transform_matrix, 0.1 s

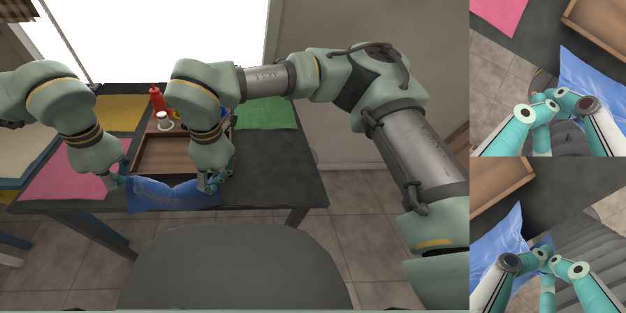R 362 40 114, 0 -9 -100, -85 -52 5, 10, tips 0 -1 146, -13 2 141, -22 13 145. L 354 285 113, -1 8 -100, 88 -48 -4, 5, tips 0 2 144, -17 10 133, 6 -7 137. Base. Head 0 50. Camera 102 2 511, 64 0 -77, 0 -100 0
right matrix: 0.523 -0.852 -0.004 0.362 -0.849 -0.521 -0.087 0.040 0.072 0.050 -0.996 0.114; gripper: 0.010; thumb: 0.000 -0.001 0.146; index: -0.013 0.002 0.141; middle: -0.022 0.013 0.145
left matrix: 0.479 0.878 -0.005 0.354 0.875 -0.477 0.082 0.285 0.070 -0.044 -0.997 0.113; gripper: 0.005; thumb: 0.000 0.002 0.144; index: -0.017 0.010 0.133; middle: 0.006 -0.007 0.137
base: 0.000 0.000 0.000
head: -0.001 0.873

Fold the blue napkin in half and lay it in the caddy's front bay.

right matrix: 0.523 -0.852 -0.005 0.362 -0.849 -0.521 -0.087 0.038 0.072 0.050 -0.996 0.115; gripper: 0.011; thumb: 0.000 0.010 0.140; index: -0.014 -0.008 0.137; middle: -0.013 0.008 0.141
left matrix: 0.480 0.877 -0.005 0.355 0.875 -0.478 0.083 0.293 0.071 -0.044 -0.997 0.113; gripper: 0.000; thumb: 0.000 -0.003 0.141; index: -0.011 0.007 0.139; middle: -0.004 -0.002 0.141
